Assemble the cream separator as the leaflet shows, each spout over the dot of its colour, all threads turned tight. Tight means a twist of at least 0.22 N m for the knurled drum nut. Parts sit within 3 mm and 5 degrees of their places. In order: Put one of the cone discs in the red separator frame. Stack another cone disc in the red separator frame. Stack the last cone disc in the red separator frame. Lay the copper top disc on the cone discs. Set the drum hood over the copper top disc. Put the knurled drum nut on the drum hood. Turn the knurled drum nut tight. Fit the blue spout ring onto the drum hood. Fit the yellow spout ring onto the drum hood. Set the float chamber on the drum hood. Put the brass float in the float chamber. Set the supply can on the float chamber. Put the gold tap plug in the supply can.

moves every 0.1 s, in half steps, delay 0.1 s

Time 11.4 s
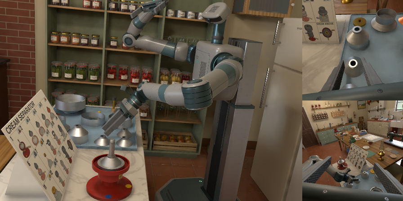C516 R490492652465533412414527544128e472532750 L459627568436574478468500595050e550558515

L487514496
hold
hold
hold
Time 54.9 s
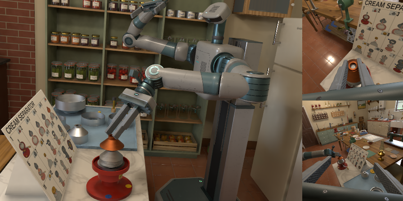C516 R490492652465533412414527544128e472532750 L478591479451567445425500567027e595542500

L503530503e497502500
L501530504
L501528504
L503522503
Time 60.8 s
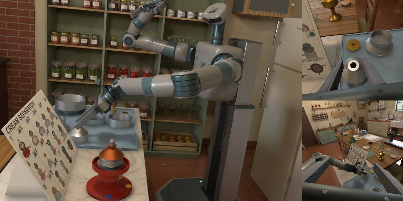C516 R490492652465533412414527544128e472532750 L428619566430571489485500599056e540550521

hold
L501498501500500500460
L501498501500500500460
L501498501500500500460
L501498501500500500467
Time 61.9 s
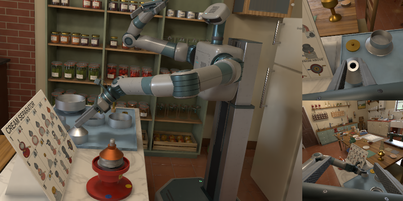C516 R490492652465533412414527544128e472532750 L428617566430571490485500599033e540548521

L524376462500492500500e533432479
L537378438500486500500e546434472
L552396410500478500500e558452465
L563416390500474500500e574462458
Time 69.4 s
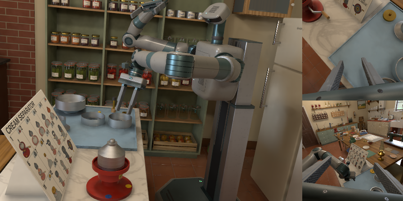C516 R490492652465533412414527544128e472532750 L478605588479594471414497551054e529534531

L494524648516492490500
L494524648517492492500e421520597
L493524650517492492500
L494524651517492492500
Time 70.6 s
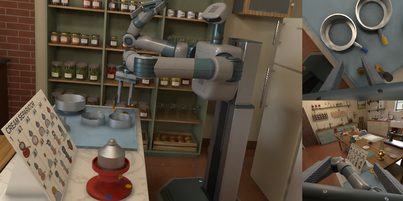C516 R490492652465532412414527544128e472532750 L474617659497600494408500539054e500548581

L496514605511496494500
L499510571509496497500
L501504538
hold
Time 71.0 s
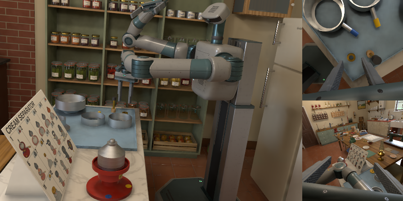C516 R490492653465532412414527544128e472532750 L473619672500600499407501537054e498551591

hold
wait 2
L503498500
hold
L503498497
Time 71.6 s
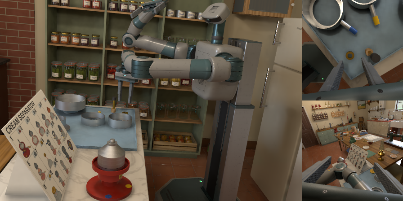C516 R490492652465532412414527544128e472532750 L473620674500600500407500537054e498551592

L504500496
hold
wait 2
L506518494
L510538490
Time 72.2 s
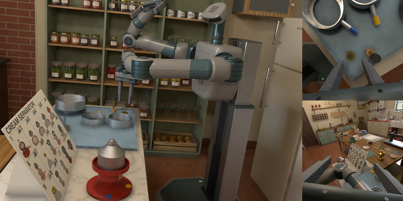C516 R490492652465532412414527544128e472532750 L473620673500600500407500537054e498552592

L513560487
L511570489
L507568493
L504560496
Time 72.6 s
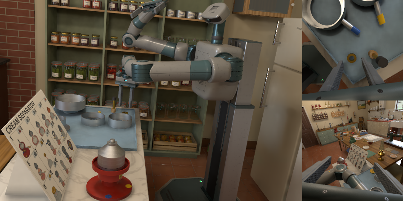C516 R490492652465532412414527544128e472532750 L475629672500600500407500537054e499558590

L503544497
L501534499
L501520499
hold
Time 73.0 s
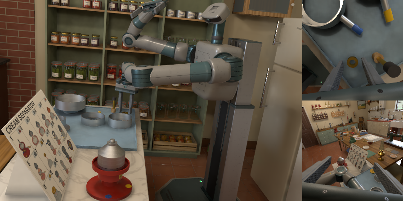C516 R490492653465532412414527544128e472532750 L475637671500600500407500537054e499562591

hold
hold
hold
L504498499501500499460
L504498499501500499460
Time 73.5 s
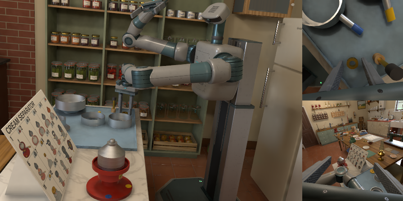C516 R490492652465532412414527544128e472532750 L475638671500600500407500537054e499562591

L501498499500500500460
L501498499500500500490
L501486499500500500490
L501462499500500500490
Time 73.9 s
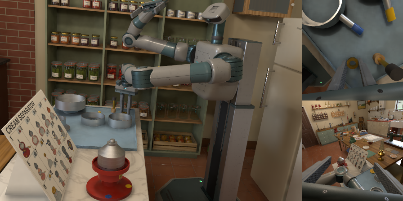C516 R490492652465532412414527544128e472532750 L475638671500600500407500537033e499562591

L503434486500498500500e497458486
L503410463500494500500e500442463
L504406429500486500500
L505422397500480500500
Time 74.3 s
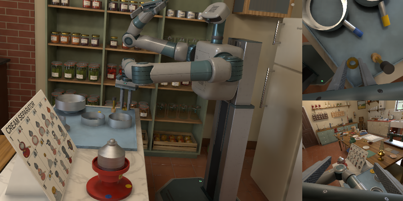C516 R490492653465532412414527544128e472532750 L475626667500600500406500535033e499555586

L506442371500476500500
L506458360500474500500
L507466356499474499500
L506470354499472499500
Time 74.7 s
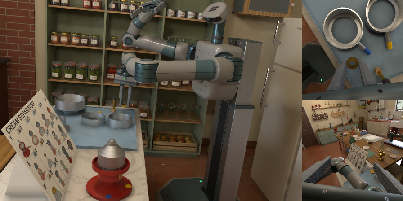C516 R490492652465532412414527544128e472532750 L475618646499600500402499521033e505550566

L506470354499472499500
L504470353500472500500
L507472353500472500500
L507472353500472500500
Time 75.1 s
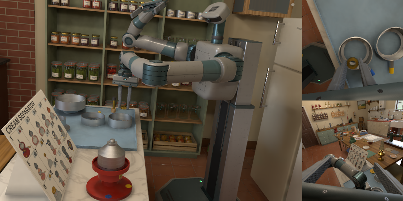C516 R490492652465532412414527544128e472532750 L476614626500600500400500508033e512548552

L507472353499472499500
L506470354499472499500e576482409
L506470354499474499500e579480417
L506470354500474500500e581484420
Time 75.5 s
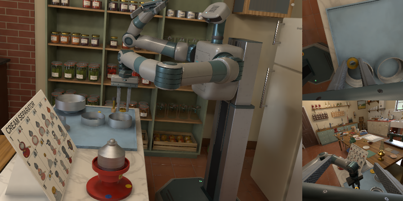C516 R490492652465532412414527544128e472532750 L476610603500600500400500493033e524546535

L506472354500472500500e583484427
L506472354500472500500
L506472354497472500500
L506468354497472500500
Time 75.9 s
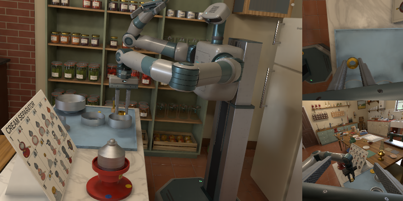C516 R490492652465532412414527544128e472532750 L477605577500600501403500476033e541543520

L506470354497472500500
L506472354500472500500
L506470354500472500500
L506470354499472501500
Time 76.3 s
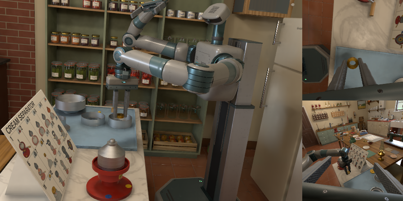C516 R490492652465532412414527544128e472532750 L477601553500600501408501461033e552542513

L506470354497472500500e547488476
L506470357497474500500e538486482
L506470357497474500500e536486485
L507472356499472501500
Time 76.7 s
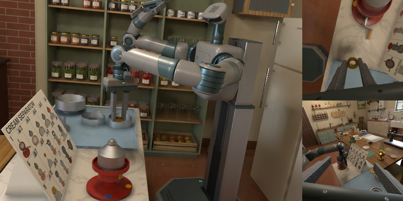C516 R490492652465533412414527544128e472532750 L478597530501600501415501448033e560540510

L506472354499472501500
L506470354499472501500
L504470356497472500500
L506468357497472500500
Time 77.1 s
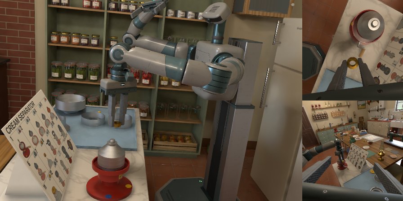C516 R490492652465533412414527544128e472532750 L479592507500600501424501435033e563538508

L504472364497474500500
L504476376497476500500
L504488398497480500500
L504506426497486500500
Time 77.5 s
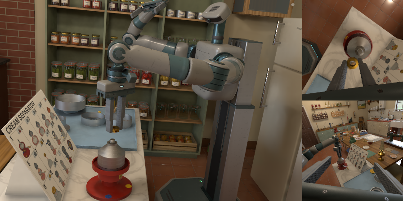C516 R490492652465533412414527544128e472532750 L479589486500600501433501426033e560536510

L500514458497492500500
L500512480
L500504494
hold
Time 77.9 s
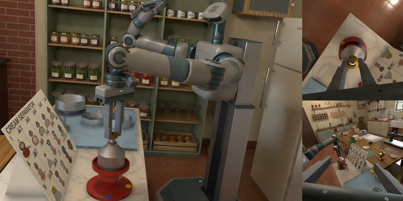C516 R490492652465533412414527544128e472532750 L479591480501600500436501423033e558537511

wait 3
L501496504
L501496507
hold
hold
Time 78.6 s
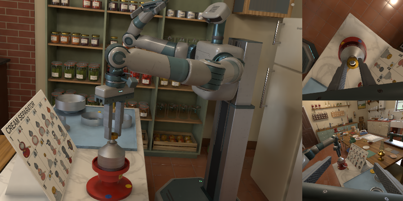C516 R490492652465533412414527544128e472532750 L479591480501600500436500423033e558537511

hold
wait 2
L501500504
L501504504
L501508504
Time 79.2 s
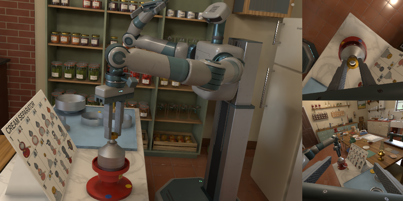C516 R490492652465533412414527544128e472532750 L479592481501600500436500423033e558537511

L501508501
L501508501
L503506503
hold
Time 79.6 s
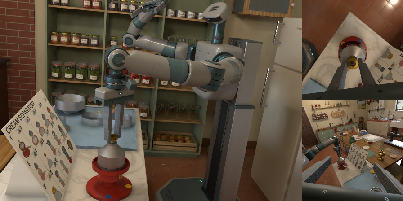C516 R490492652465533412414527544128e472532750 L479594481501600500436501423033e558538511

hold
hold
L503500503499544501500
L503500503499590501500
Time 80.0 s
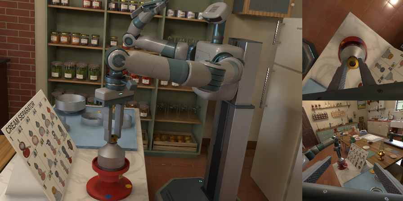C516 R490492652465533412414527544128e472532750 L479594481501600500436501424033e558538511

L501500501500628500500
L501500501500642500500
L501500501501648501500
L501500501501648501500e494496503
